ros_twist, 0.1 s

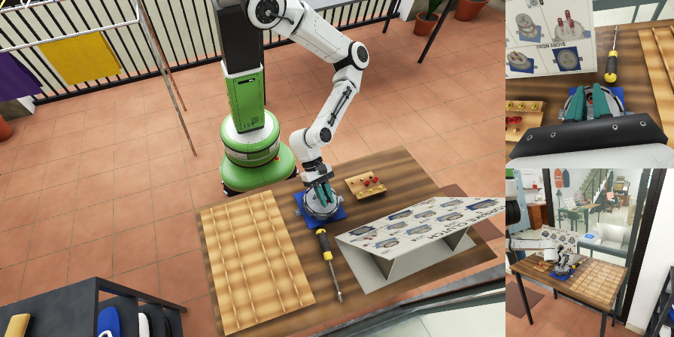R 753 77 89, 75 13 -65, 18 -98 0, 16. Base. Camera 1072 -222 884, -55 10 -83, 28 96 -7

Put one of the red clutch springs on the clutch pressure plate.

twist: {linear: {x: -0.005, y: -0.002, z: -0.023}, angular: {x: 0.03, y: -0.10, z: 0.01}}
gripper: {position: 0.010}
cmd_vel: {linear: {x: 0.000, y: 0.000}, angular: {z: 0.00}}
